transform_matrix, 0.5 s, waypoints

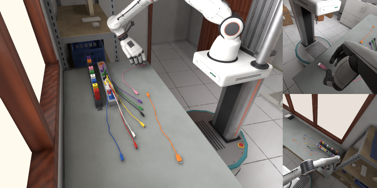R 473 -303 35, -27 -25 -93, -36 92 -14, 12, tips 24 43 154, 25 90 157, 9 61 105, -14 57 94, -31 55 84. Base. Camera 825 821 651, -25 -76 -61, -95 31 0
matrix: -0.891 -0.363 -0.271 0.473 -0.301 0.921 -0.247 -0.303 0.339 -0.139 -0.931 0.035; gripper: 0.012; thumb: 0.024 0.043 0.154; index: 0.025 0.090 0.157; middle: 0.009 0.061 0.105; ring: -0.014 0.057 0.094; little: -0.031 0.055 0.084
base: 0.000 0.000 0.000

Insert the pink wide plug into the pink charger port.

matrix: -0.928 -0.236 -0.289 0.443 -0.172 0.958 -0.230 -0.311 0.331 -0.164 -0.929 0.009; index: 0.024 0.090 0.157; ring: -0.015 0.057 0.093; little: -0.030 0.056 0.084
